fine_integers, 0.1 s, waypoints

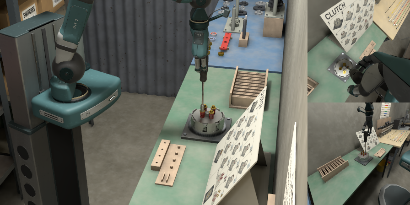R 435 287 301, -17 58 -80, 22 -77 -60, 54, tips 15 13 124, 24 81 125, 6 81 125. Base. Camera 1182 -1097 1041, -50 71 -50, 83 56 -2
43470,28749,30127,-24773,-3512,1247,5355,1453,1286,12390,2434,8146,12527,648,8135,12516,0,0,0

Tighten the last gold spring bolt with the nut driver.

43401,28742,30095,-24071,-7328,2499,5389,1460,1259,12394,2434,8204,12527,644,8153,12511,2,6,5
